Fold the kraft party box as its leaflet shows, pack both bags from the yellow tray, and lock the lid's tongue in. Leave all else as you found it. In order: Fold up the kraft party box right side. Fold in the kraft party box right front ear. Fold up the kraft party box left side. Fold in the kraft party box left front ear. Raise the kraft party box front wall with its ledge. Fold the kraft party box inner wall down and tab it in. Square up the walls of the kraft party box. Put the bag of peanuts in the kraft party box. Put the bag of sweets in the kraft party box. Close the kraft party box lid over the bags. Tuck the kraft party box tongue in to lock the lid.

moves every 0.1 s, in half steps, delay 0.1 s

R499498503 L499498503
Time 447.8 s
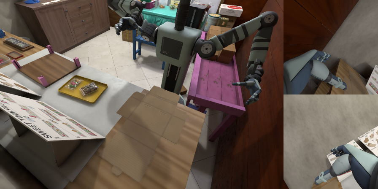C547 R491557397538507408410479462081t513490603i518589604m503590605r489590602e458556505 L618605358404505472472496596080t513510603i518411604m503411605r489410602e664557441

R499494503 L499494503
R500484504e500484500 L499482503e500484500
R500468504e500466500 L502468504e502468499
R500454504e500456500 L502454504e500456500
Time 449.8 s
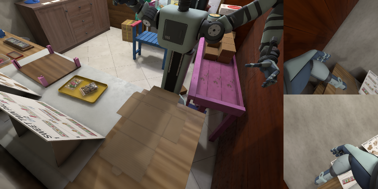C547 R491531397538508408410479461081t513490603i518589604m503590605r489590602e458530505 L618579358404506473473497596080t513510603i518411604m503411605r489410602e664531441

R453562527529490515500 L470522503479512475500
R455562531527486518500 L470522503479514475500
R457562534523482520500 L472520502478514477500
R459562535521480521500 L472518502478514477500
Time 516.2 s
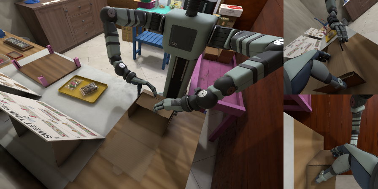C547 R512633372528567432592462500081t513491604i517587605m503587605r490588602e459560447 L532626345485598516596519478080t513509603i518412604m503412606r490411603e622556357

L501498502
R501498502
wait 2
Lm500500501
hold
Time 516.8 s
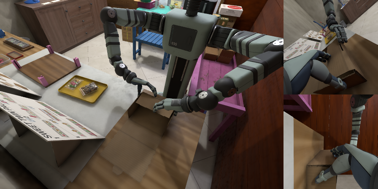C547 R512633372528567432592462500081t513491604i517587605m503587605r490588602e459560447 L532626345484597516595520474080t513509603i518412604m503411605r490411603e622556357

hold
hold
R503500501503500501500 L499500503499498498500
R503498501512498505500 L501502506499496494500
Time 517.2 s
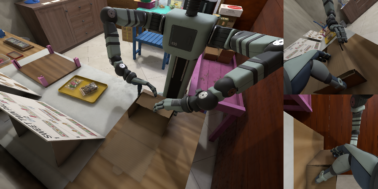C547 R512633372528567432592462500081t513491604i517587605m503587605r490588602e459560447 L532626345484597516595520474080t513509603i518412604m503411606r490411603e622556357

R502496499522496509500 L503506510499494489500
R503496496528496510500 L504508512499494485500
R503496496528496510500 L503508510499494485500
R502498495529500508500 L502508508497498486500
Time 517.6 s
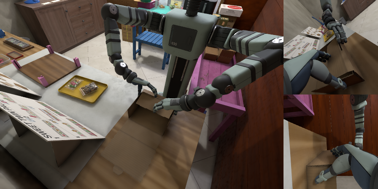C547 R512633372525578443594467497081t513491604i517587605m504588605r490588602e462554444 L532627346490598515597513478080t513509603i518411604m503411606r490411602e620554357

R504502494525502505500 L500506504495502487500m500501499
R503504496516502505500 L499504503497502490500
R501506497508502503500r500497502
R502506499
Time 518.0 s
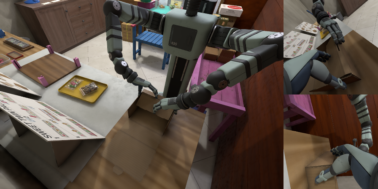C547 R512632371522587456596472493081t513491604i517587605m504588605r489591601e466550442 L533629347499599513598503478080t512510603i517411604m503412605r490411602e616552358

Rm499500500r500496502 Li501501500
Rr501495502
hold
Rr501494502 Lm500499501
Li501502501
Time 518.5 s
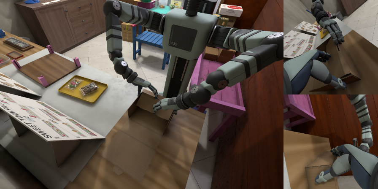C547 R512632371523587457595471492081t513491604i517587605m504588605r489590602e466550442 L533629347500599513598503478080t512510603i517411604m503411606r490411602e616552358

Rr501494502
Rm499500500r501493502
R502508499
Li502502500
Rm498501500r501493502 Li502503500
Rr501492502 Li502504501
Li501505501
Li501506502
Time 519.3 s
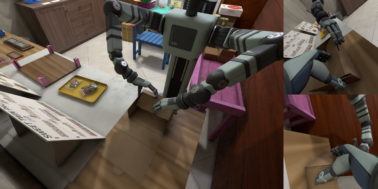C547 R512632371523587457595471493081t513491604i517587605m503588605r489590602e466550441 L532629347500599513598503478080t512510603i518412604m503411606r490411602e616552358

Rm499500499r501492502 Li500508502
Rr501491502 Li500508502
Li500509502
Li500508502
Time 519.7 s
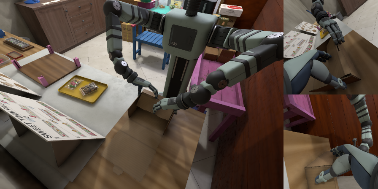C547 R513632371523587457595471493081t513491604i517587605m503588605r489590602e466550441 L532629347500599513598503478080t512510603i518416605m503411606r490411602e616552358

Lt501500500i500507502
Li500506501
Rm499500501r501491502 Li500506501
Rt499500500 Li500504500
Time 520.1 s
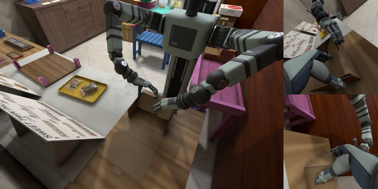C547 R513632371523587457595471493081t513491604i517587605m503588605r489589602e466550441 L533629347500599513598503478080t513510603i518421607m503411606r490411602e616552358

Rm500500501
Rr501490502 Li499502500
hold
Li500501500
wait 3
Rt500501500
hold
Rm500501499
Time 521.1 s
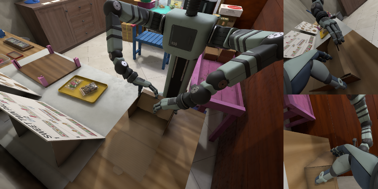C547 R513632371523587457595471493081t513491604i517587605m503588606r489589602e466550441 L533629347500599513598503478080t513510603i517422606m503411606r490411602e615552358

hold
Rr501490503
hold
Rm500499500
Li500502501
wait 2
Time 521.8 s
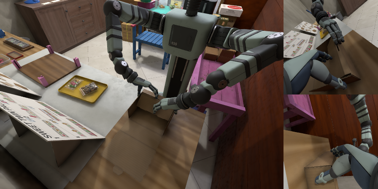C547 R513632371523587457595471493081t513491603i517587605m503588605r490589602e466550441 L533629347500599513598503478080t513510603i517422606m503411606r490411602e615552358

Rr500490502 Li500501500
hold
R502510499t500501500 L499502503i500499500
R504510498 L497502504i501500500
R505510497t500502500r500490501 L496500505i500499500
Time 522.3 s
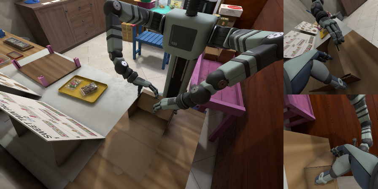C547 R513632371523587457595471493081t513490603i517587605m503588605r490588603e466550441 L532629347500599513598503478080t513510603i517422607m503411606r490411602e615552358

R504512495t500503500 L495500503t500499500i501498499
R506512495t499505500r500492501 L496500505e494510496
R507510496 L496500505t500498501i501497500
R507510496t499504501 L496500505i500499500
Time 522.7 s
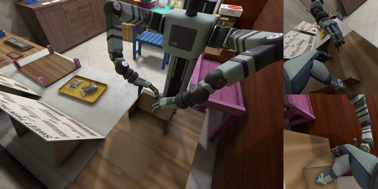C547 R514632370523587456595471492081t514492603i517587605m504588605r489586602e466551441 L531629348500599513598503478080t512511603i517421606m503411606r490411602e615552358

R509510495m500500501r501493502 L494498505t501497501
Lt502494502i500498499
Rt498506501r501494502 Lt503491503
Rr501495502 Lt503491503i500498500
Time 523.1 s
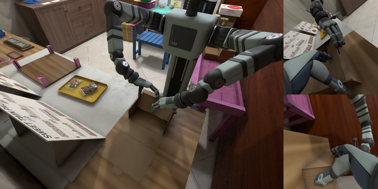C547 R514632370523587456595471492081t514489602i517587605m504588605r489586602e466550440 L531629348500599513598503478080t510515601i517419606m503411606r490411602e614553358

Rt497506501m499500500r501496502 Lt504490503
R506512499 Lt504489503
Rt496505501r501496502 Lt505489503i501500499
Lt505488503i501499499
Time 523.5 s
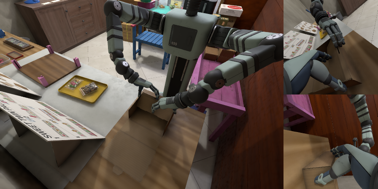C547 R514632370523587456595471492081t514490603i517587605m504588605r489587603e467550441 L531629348500599513598503478080t511512602i517418606m503411606r490411602e615553358

Rt496506501r502496501 Lt505490502
Lt505492502i500499500
Rr502497501 Li500501500
Rt496506501 Lt504495501i500502501
Rr503497501 Lt504496501i500503501
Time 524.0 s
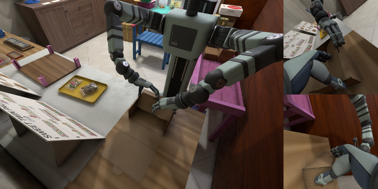C547 R514632370523587457595471491081t513490603i517587605m504588605r488588603e467550441 L532629348500599513598503478080t512510603i518417606m503411606r490411602e615553358

Rt495506501m499499500 Li499503501
Rr503497500 Li499504501
Li499504501
L494500505t504495501
Rr504497501 Li500502500
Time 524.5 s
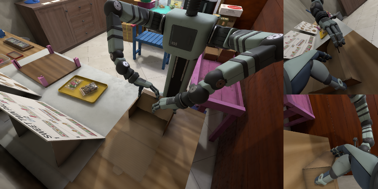C547 R514632370522587457595471491081t513490603i517587605m504588605r488588602e467550441 L531629348500599513598503478080t512511603i517419606m503411606r490411602e615553358

hold
Rt495507501 Li501500500
Rm498499500 Li500502501
hold
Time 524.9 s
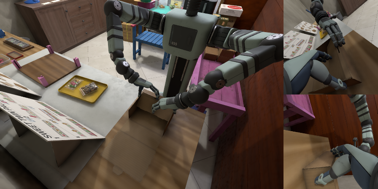C547 R514632370522587457595471491081t513490603i517587605m504588605r489588602e467550441 L531629348500599513598503478080t513511603i517420606m503411606r490411602e615553357

Rm498498500 Li501500500
Rr505497501 Li501499499
R504508500499496498500 Li501498499
R501504502495494487500t494506501 Li500497499
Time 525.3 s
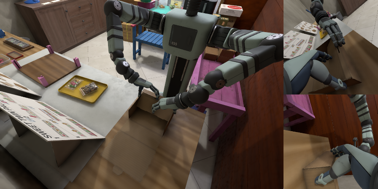C547 R514632370523587457595471491081t513490603i517587605m503588605r489588602e467550441 L531629348500599513598503478080t513511603i518420606m503411606r490411602e615553358

R500502504492492484500m499498501 Li500499500
R500502504492488493500r502498500 Li500501501
R505504502496490506500t497507501m500500501r500500499
R513508498504496516500t498508501m501501500r499502499e517486485 Lt502495501i500500499
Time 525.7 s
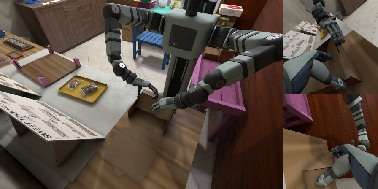C547 R513632371530584455594465497081t510489602i517587605m503587606r493586603e464554442 L531629348500599513598503478080t514510603i517418606m503411606r490411602e615553358

R513510498505500518500t499508501r498502499 L500498504i500499499
R505508502t499507501i500501500m500501500r498502500 L507502501499502503500t501495501i500497499
R499506503r498499501 L513504500500502504500t501496500i500499500
R496504505t500505501m500501500r497498502 L516506501t501497500
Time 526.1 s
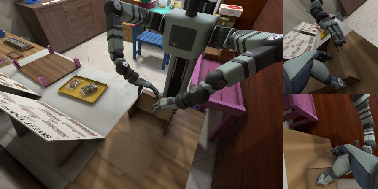C547 R513633371522587457597474497081t510492603i517588604m503588606r491593601e467550441 L532629348499599513597504477080t514507603i517416605m503411606r490411602e616553357

R494504505501500502500r498496502 L519506497499500503500t501498500i501501500
R492502506t501503501r498494502 L521504496500500504500t499501501i501502500
R492502506t502501501r499492503 L519506497504504500500t498502501
Rt503498501r500492503 L513510500512516494500t498503501i500503501
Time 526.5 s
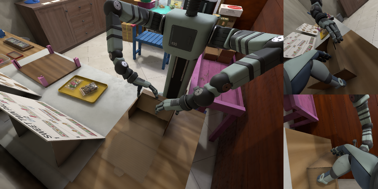C547 R512633372522588457597475497081t510495603i517588604m503589606r488594601e466550441 L536630347496599513597507477080t514507604i518415605m503411606r490411602e620554357

Rt502496500r501491503 L506512504521522489500t499502500i500504501
Rt501496500 L505510504529520490500i500505501
L504508503526514494500i501505501
Rr500497500
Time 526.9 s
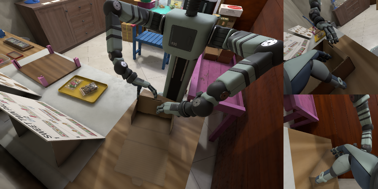C547 R511634372522588457597475497081t512491604i517588604m503589606r489587603e466550441 L537632347506595530593506465080t513509604i517418606m503411606r490411602e613557356

Rr500498500 Li501504501
Rr500500499
Rr500501499
Rr500502499 Li500503501
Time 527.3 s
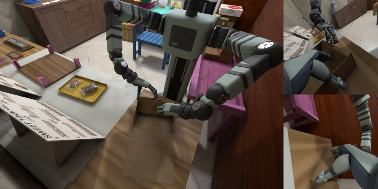C547 R512634372521588457597475497081t512490603i517588604m503589606r490586603e466550441 L538633347506594532593506463080t513509604i518421606m503411606r490411602e611558356

R503500501503500501500
R509498500510498502500r499502500
R518494500517496503500r499502500 Li500501500
R521494498521496505500r499502500
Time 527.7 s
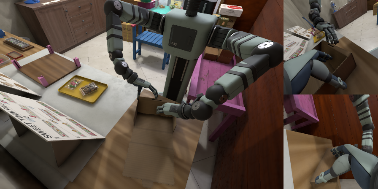C547 R513633372521591464597476497081t512491604i517588604m503589606r489588602e468549439 L538633347506594532593506463080t513509604i517422607m503411606r490411602e611558356

R523496497521496505500 Li500499500
R525496496512496505500r500501500
R523498497503496505500 Li500499500
R524498499500496504500 Li500497499
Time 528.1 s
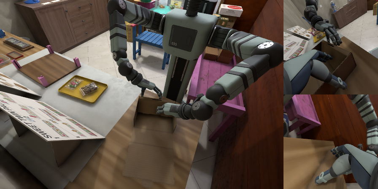C547 R517633371518595473598480497081t512491604i517588604m503589606r490589602e472547436 L538633347506594532593506463080t513509604i517421607m503411606r490411602e611558356

R526498498500496504500 Li501496499
R523498497498496505500 Li501496499
R520498494498494505500
R515498494496492505500 Li501497499
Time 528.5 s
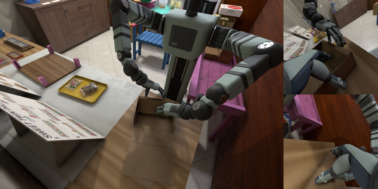C547 R523633370515595473599484501081t512491604i517588604m503589606r490589602e477545432 L538633347506594532593506463080t513509604i518418606m503411606r490411602e611558356

R511498495495492503500
R504500495496494500500
R502500499r499501499
Li500499500
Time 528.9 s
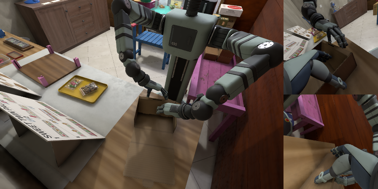C547 R524633369516594471599485506081t514490604i517588604m503589606r490589602e478546431 L538633347506594532593506464080t513509604i518417606m503411606r490411602e611558356

Li500501500
Rt498500500 L500500504
L501500506
L503498510i500502501
Rt498500500r499500500 L503498510
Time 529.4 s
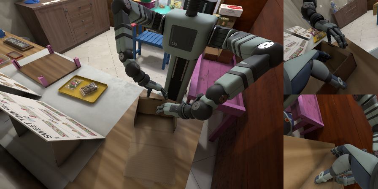C547 R524633369516594471599485506081t513491604i517588604m503589606r490589602e478546431 L538633348506594532593506464080t513509604i517418606m503411606r490411602e612558356

Rr499500501 L501498511i501503501
Rt497500500 L502498513
L502498513i502501500
Rt497499499 L501500511i502501500
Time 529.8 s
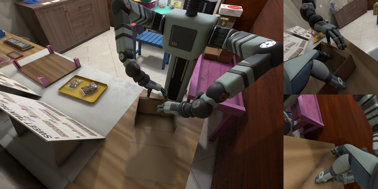C547 R524633369516594471599485506081t513491604i517588604m503589606r490590602e478546431 L538632349506594532593506464080t513510604i516420606m503411606r490411602e613558356

Rr499499500 L502500513
L502500513i503501501
L502498513
Li503500500
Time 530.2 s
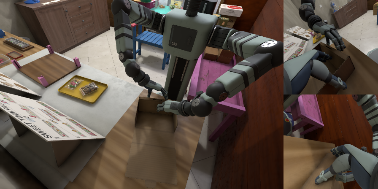C547 R524633369516594471599485506081t512490603i517588604m503589606r490590602e478546431 L538633351506595532593506464080t513510603i517421607m503411606r490411602e613557356

Li503498499
Li503496499
Rt499499500r498499500
Rr497499500 Li503496499
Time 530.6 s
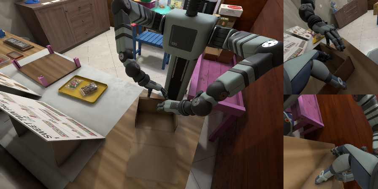C547 R524633369516594471599485506081t512490603i517588604m503589606r491590602e478546431 L538632351506595532593506464080t513510603i517421606m503411606r490411602e614557356

L499498507
Rr497499501 L500496509
L501494511i503498500
Rt498501500r496499501 L501494511
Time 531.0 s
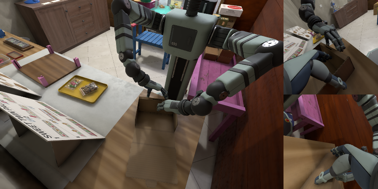C547 R524633369516594471599485507081t513490603i517588604m503589606r491589602e478545431 L539632352506595532593506464080t513510603i517420606m503411606r490411602e614557356

L500494513i504499501
L500494513
L500496513i505496499
Rr496498501 L501498515i505494498
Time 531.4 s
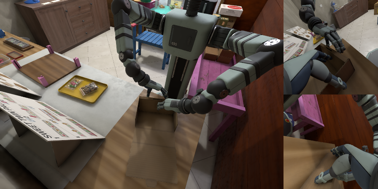C547 R524633370516595472599485507081t514490603i517588604m503589606r491590602e478545431 L539631352506595532593506465080t513510604i516422607m503411606r490411602e615556357

Rr495497501 L501498515i506492498
L501498515i506490497
Rt496500500 L501498515i507488496
Li508487496
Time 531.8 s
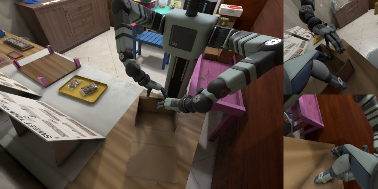C547 R525633370516595472599485507081t514490603i517588604m503589606r491590602e478545431 L539631353506595532594506465080t513510604i516421607m503411606r490411602e615556357

Rr494497500 Li508485495
Rt495500500r494497500 Li509485494
Rt494500500 Li510485494
Rt493501500r493497501 Li510485494
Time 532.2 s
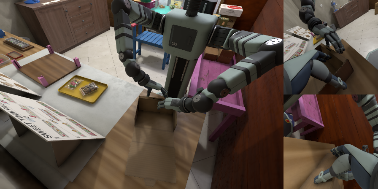C547 R524633370516595472599485507081t515489603i517588604m503589606r491589602e478545431 L539631353506595532594506465080t513510604i516415606m503411606r490411602e616556357

Rr493498501 Li511486494
L497502508
Rt492502500 L496506502502506499500i511490495
L497508499
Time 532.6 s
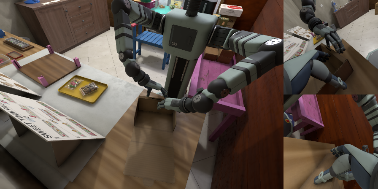C547 R524633370516595472599485507081t514489603i517588604m503589606r489588602e478545431 L539631353506595532594506465080t513509604i518409603m503411606r490411602e616556357

Rt492503500 L497508499
Rt492503500r495499501 L500514500501500493500i507495497
Rt492503500r496500501 L503520501499494485500i506497498
L505526502497490481500
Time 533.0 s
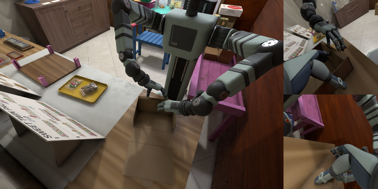C547 R524633370516595472599485506081t513490603i517588604m503589606r488587603e478546431 L539632351508594533594504467080t513510604i523404601m503411606r490411602e614557356

Rt493503500r497501500 L507528501496490479500i504502501
L508520507499494485500i503504502
L506510512i502506503
Rr498500499 L505506518i501509504
